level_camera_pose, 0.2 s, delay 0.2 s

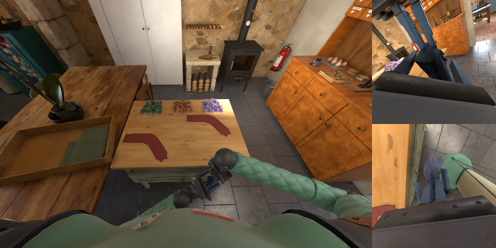R 155 691 220, -1 100 0, 51 1 -86, 8. L 154 728 225, 86 -1 51, 41 62 -67, 84. Base. Head 0 50. Camera 1609, 0 77 64, 100 0 0
R539673305499600500551501414008 L538682306586499551541562433084 B500500500 E500500

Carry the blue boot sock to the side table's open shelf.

R533673302499600500551501414008 L539682306
